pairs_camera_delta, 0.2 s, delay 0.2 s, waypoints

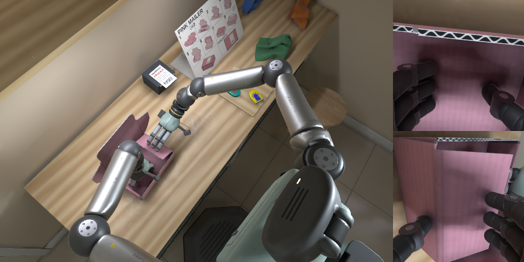R -166 48 1157, -54 78 32, -19 26 -95, 56, tips 0 -38 145, 23 37 146, 0 35 147, -23 36 146. L -234 190 1171, -5 40 92, -52 77 -36, 51, tips 0 35 145, 23 -33 147, 0 -33 146, -23 -33 147. Base. Camera 1999, 5 -40 -91

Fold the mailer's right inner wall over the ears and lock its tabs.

R: position x=-2 y=+3 z=+2 rotation rx=+2.4 ry=-0.3 rz=+0.6 grip=-3 thumb thumb_x=+0 thumb_y=+0 thumb_z=+1 index index_x=+0 index_y=-4 index_z=+0 middle middle_x=+0 middle_y=-4 middle_z=+0 ring ring_x=+0 ring_y=-4 ring_z=+0 | L: position x=+0 y=+4 z=+8 rotation rx=+0.5 ry=+0.5 rz=-0.1 grip=-15 thumb thumb_x=+0 thumb_y=-4 thumb_z=-1 index index_x=+0 index_y=-1 index_z=+0 middle middle_x=+0 middle_y=+1 middle_z=+0 ring ring_x=+0 ring_y=-1 ring_z=+0 | base forward=+0 left=+0 turn_left=+0.1
